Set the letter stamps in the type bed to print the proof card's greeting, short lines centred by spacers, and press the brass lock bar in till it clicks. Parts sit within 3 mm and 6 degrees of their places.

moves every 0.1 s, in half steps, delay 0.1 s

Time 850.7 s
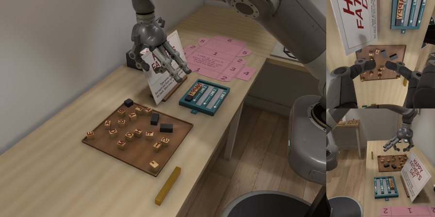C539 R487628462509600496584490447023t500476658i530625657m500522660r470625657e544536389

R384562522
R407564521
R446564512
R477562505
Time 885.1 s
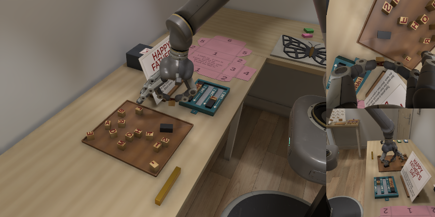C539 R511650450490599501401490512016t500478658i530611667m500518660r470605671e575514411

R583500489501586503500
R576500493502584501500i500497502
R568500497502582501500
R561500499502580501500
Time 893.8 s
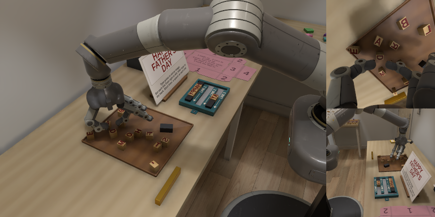C539 R457662426506600502592494538023t500476658i530625657m500522660r470625657e533555381

R499526504
R499512502t500504500m500496500
Rt500505500m500495500
Rm500495500
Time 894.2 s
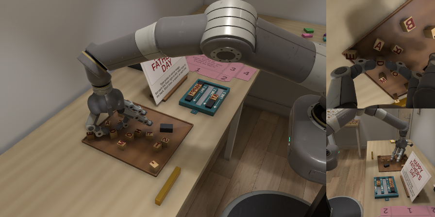C539 R457666426506600502592494538020t500477658i530625656m500521660r470625657e532556381

R501500498t500500499m500498500
Rt500500499i500498502m500497499r500498502
Ri500493506m500496498r500493506
Rt500502499i500493506m500496498r500493506
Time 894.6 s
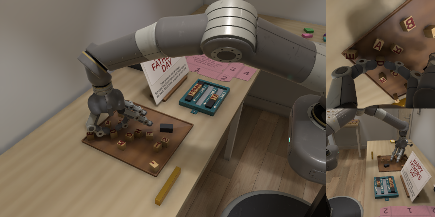C539 R457666426506600502592494538017t500479658i530623658m500518660r470623659e532556381

Ri500492506r500492506
Ri500492506r500492506
R500498500i500492506r500492506
R500484500i500492505r500492505
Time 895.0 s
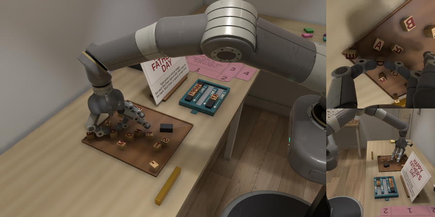C539 R457666426506600502592494538017t500479658i530614665m500518660r470614666e532556381

R501468503
R501448503t500503499i500495503r500496502
R505438504500502500500
R522444511501506498500
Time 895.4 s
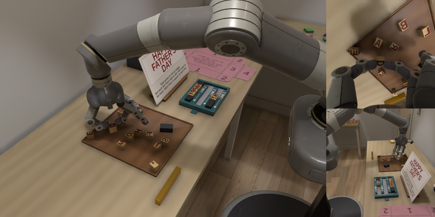C539 R457656427505600503593494537016t500479658i530607670m500518660r470607670e535551381

R545460525501512496500
R573478542499520496500
R594494553500526494500
R606500561502528492500r500499501
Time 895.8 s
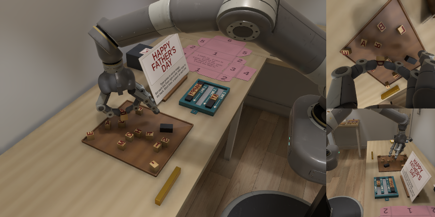C539 R469650433508600502596492526016t500479658i530606671m500518660r470607670e539544381

R612500565501530492500
R614500565501530492500
R615500568501530492500
R614500565501530492500
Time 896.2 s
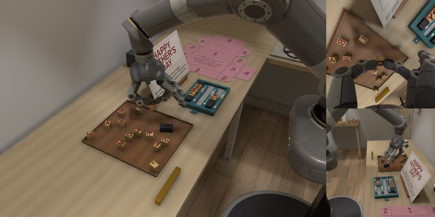C539 R497650449513599500599487501016t500479658i530606671m500518660r470606671e546535384

R614500565501530492500
R613500567501530492500
R614502565499530491500
R612504565499530491500
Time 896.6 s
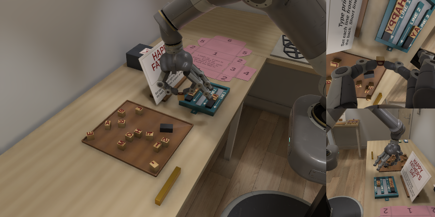C539 R520650462517598496597482481016t500479658i530606671m500518660r470606671e548532389

R612508565498530493500
R610514564498528493500
R605520561498526493500
R582522547500522494500
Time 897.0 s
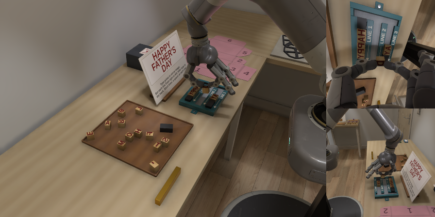C539 R547653478521597489588477458016t500479658i530606671m500518660r470606671e548533404

R555520530499516496500
R527514515
R508510507
R502506501
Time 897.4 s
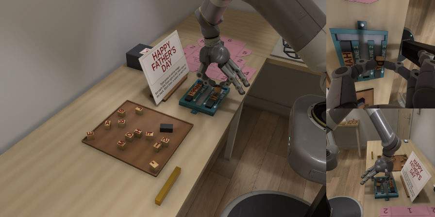C539 R555657482521597487584475452016t500479658i530606671m500518660r470606671e546535409

hold
hold
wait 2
R497506501
R497514503
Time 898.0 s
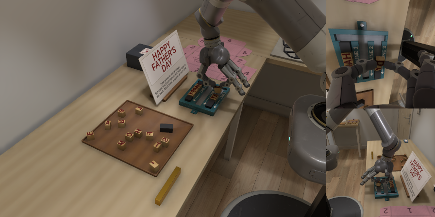C539 R555657482522597487584475452016t500479658i530606671m500518660r470606671e546535409

R497518503
R497516501
R500512500
R500508500
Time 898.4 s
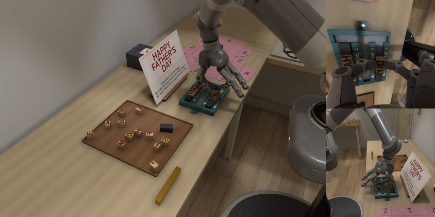C539 R554661483522597487584475452016t500479658i530606671m500518660r470606671e544538411

R498504499502500501500
hold
R500500500505500506500
R502502501507500511500
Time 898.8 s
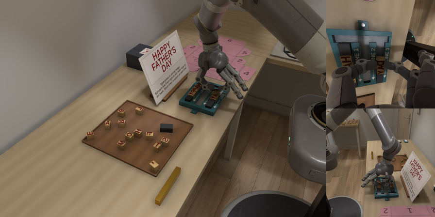C539 R554662482521597488584476452016t500479658i530606671m500518660r470606671e544537410

R505502497507500513500
R503504497507500513500
R503506497507500511500
R504506495507500511500
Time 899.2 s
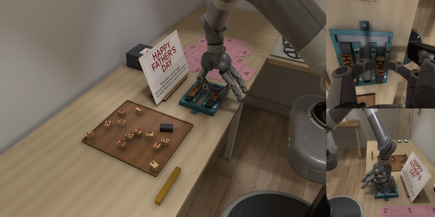C539 R554663482512599494586486451016t500479658i530606671m500518660r470606671e548533409

R502506494505500510500
R502506494504500508500
R501504496503500505500
hold
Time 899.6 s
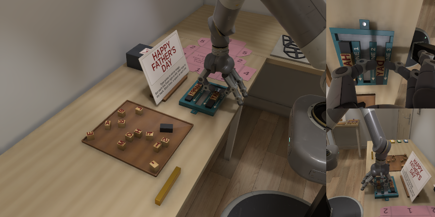C539 R555664481505600497587494451016t500479658i530606671m500518660r470606671e551530409

hold
hold
Rt500501499m500498499
R500498500t500501500m500499500
Rt500498500m500502500
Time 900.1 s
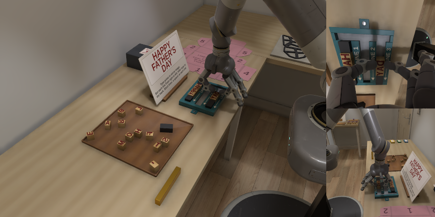C539 R555664481505600497587495451016t500479658i530606671m500519660r470606671e551530409

R500498500t500497500m500503500
R500488500i500501499r500501499
R498474499i500510494m500502500r500510494
R495458494500494500500i500514491r500514490
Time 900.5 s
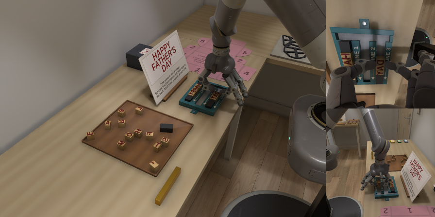C539 R555663481505600497587495451021t500477658i530606671m500521660r470606671e552529408

R487450488500484500500i500514490r500514490
R468454469500462500500i500508493r500506495
R449468450501438498500i500505495r500503497
R433484435501420498500i500504496r500505496
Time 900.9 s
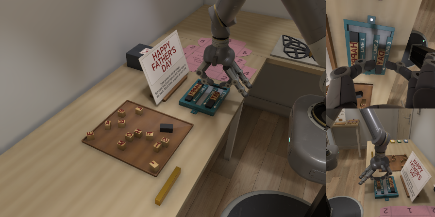C539 R549652476505600499595495471022t500476658i530621661m500522660r470619662e560521399

R422496427498410499500i500503497
R421500425498406499500i500503497r500503497
R422500423500404500500r500505496
R422500423500404500500i500503497r500505496
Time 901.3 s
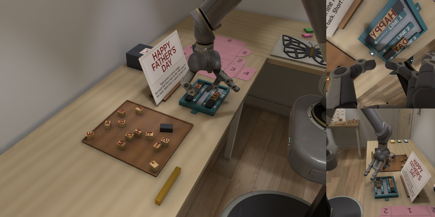C539 R533651460506600503592494539023t500476658i530618662m500522660r470619662e566517393

R421502425500406500500i500503497r500505496
R422506427498408499500i500503497r500504497
R428508431497414501500
R444508444499432502500i500505496
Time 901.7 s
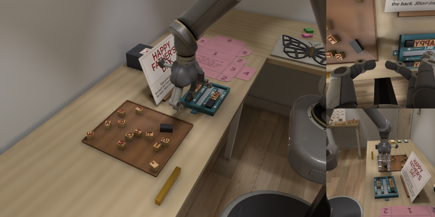C539 R515652443504600506542493590023t500476658i530616665m500522660r470624658e567516391

R463506463499454502500i500506495
R481506481499476502500
R493504496i500505496
R500502500498500499500i500505496
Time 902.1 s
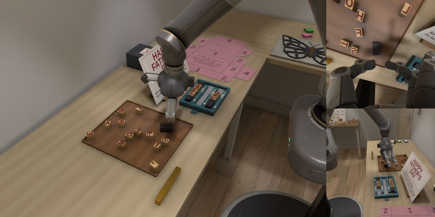C539 R508653436501600507513493599023t500476658i530618663m500522660r470624657e566517390

R500500500i500505496
Ri500503497
hold
hold
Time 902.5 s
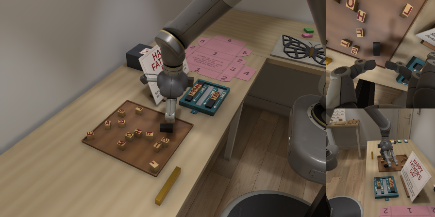C539 R508654436501600506513494599023t500476658i530623659m500522660r470625657e566517390

R494510498
R487522494
R482536492499502502500
R480544491
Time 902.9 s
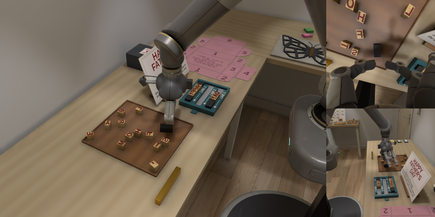C539 R507656435501600506513494599023t500476658i530624657m500522660r470625657e564518390

R483546493
R491540495
R496526499
R497510501t500504500m500496500
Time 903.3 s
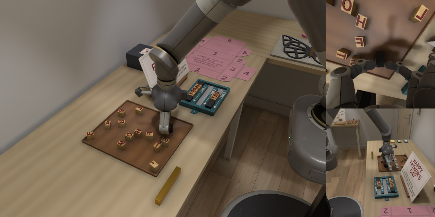C539 R503666434501600506514494599023t500476658i530624657m500522660r470625657e556524390

R500504500t500505500m500495500
Rt500505500m500495500
R503500499t500501500m500498500
Rt500500499i500499501m500496498r500498502
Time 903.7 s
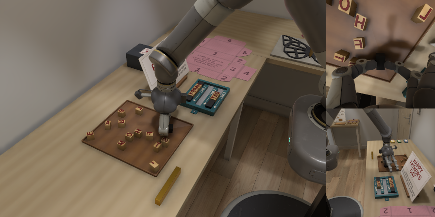C539 R503667434501600506514494599017t500479658i530624657m500519661r470625657e555525391

Rt500501498i500493506m500495497r500493506
Rt500502498r500493506
Ri500492506m500496498r500492506
Ri500492506r500492506
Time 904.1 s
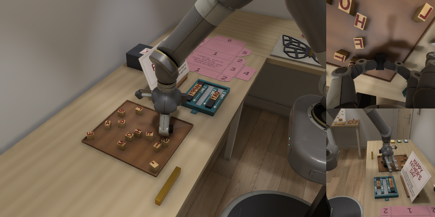C539 R503667434500600506514494599017t500478658i530619662m500518660r470619662e556524391

R500498500i500492506r500492506
R500484500i500492505r500492505
R500464500
R502444501502502501500
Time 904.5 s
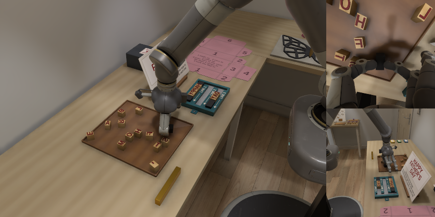C539 R503665434501600506514494599017t500478658i530609669m500518660r470609669e558523390

R505434506502504501500i500498501r500498501
R518442516503516499500
R532456531503534499500
R555478553503556497500
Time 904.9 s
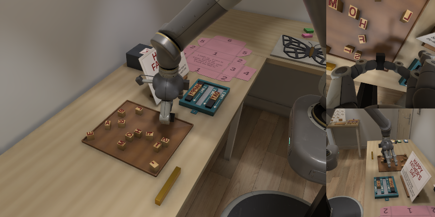C539 R506652436501600507523493597017t500478658i530606670m500518660r470606670e566517389

R571492573506574495500
R581500582506582494500
R585500584506586494500
R586502586507586492500
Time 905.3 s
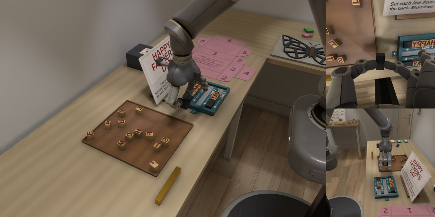C539 R520650450507599508566489575017t500478658i530606670m500518660r470606670e566517389

R585502588505586491500
R585506588503586490500
R585510588501586490500
R584516585501584490500
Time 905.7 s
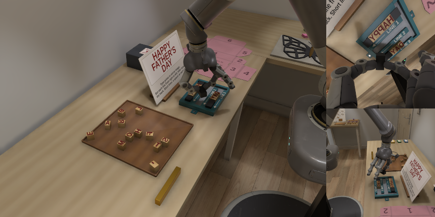C539 R542651472519598502598481509017t500478658i530606670m500518660r470606670e554526397

R580522580501578492500
R562526564500562494500
R542524545499542496500
R522520522501520498500
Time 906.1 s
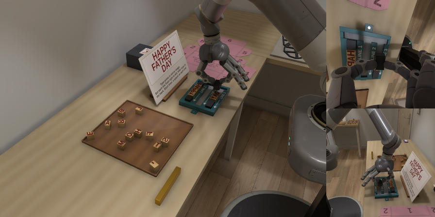C539 R556655486522597491589476461017t500478658i530606670m500518660r470606670e547535409

R508512507500506500500
R500506500
hold
hold
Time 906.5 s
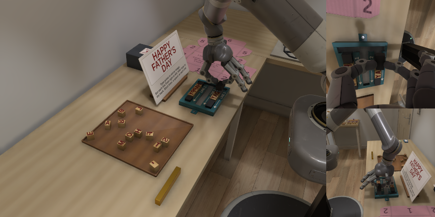C539 R559658489522597488584475452017t500478658i530606670m500518660r470606670e545538414

hold
hold
R500506500
R500514500
R500518500499500502500
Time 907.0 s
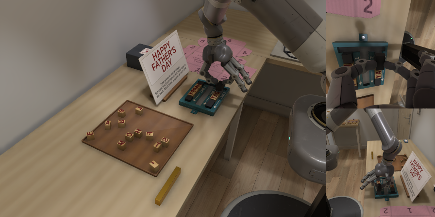C539 R559659489522597488584475452017t500478658i530606670m500518660r470606670e544539414

R500516500
R501512498
R500508500
R497504501502500501500
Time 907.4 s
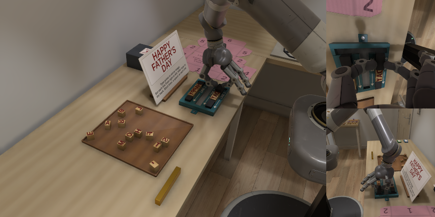C539 R559663489521597488585476453017t500478658i530606670m500518660r470606670e543540416

R497502501503500503500
R500500500505500506500
R503500499505500510500
R503502499507500513500
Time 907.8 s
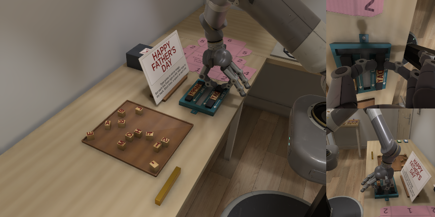C539 R558663489519598490585479452017t500478658i530606670m500518660r470606670e544539415

R503504497507500513500
R503506497507500511500
R501508496507500511500
R502508494505500510500
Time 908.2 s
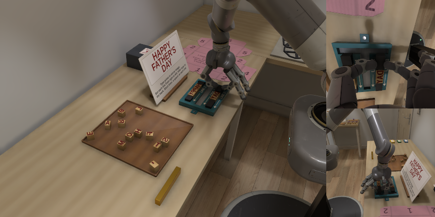C539 R559664489509600495587490451017t500478658i530606670m500518660r470606670e549534415

R502504494506500508500
R501502496503500505500
R499502497
hold
